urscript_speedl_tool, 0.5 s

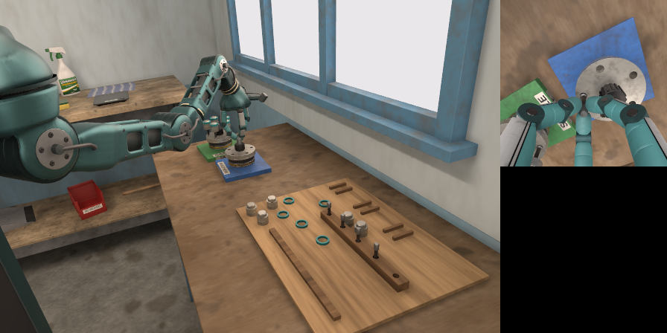R -77 396 1079, 0 100 0, -61 0 -79, 7, tips 0 -12 152, 10 6 153, -11 6 152. Base. Camera 498, -4 43 90, 99 10 0

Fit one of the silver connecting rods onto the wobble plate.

speedl(in_tool([0.012, 0.006, -0.039, 0.00, 0.00, 0.04]), a=5)
rq_move(220)
set_thumb([0.000, -0.014, 0.001])
set_index([0.012, 0.007, 0.001])
set_middle([-0.011, 0.007, 0.001])
set_base([0.000, 0.000, 0.000])
